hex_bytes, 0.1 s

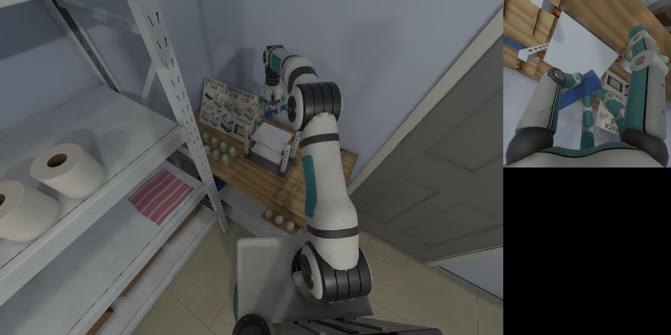R 88 607 736, 1 100 -6, -59 5 80, 23, tips 0 -22 146, 91 -29 145, 10 16 146, -10 16 146, -96 -32 143. Base. Camera 952, 0 82 57, 100 0 0

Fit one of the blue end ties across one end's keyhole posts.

8E18F885C7E67ED6E5F19800800800800800800800800800800800800800800800800800800
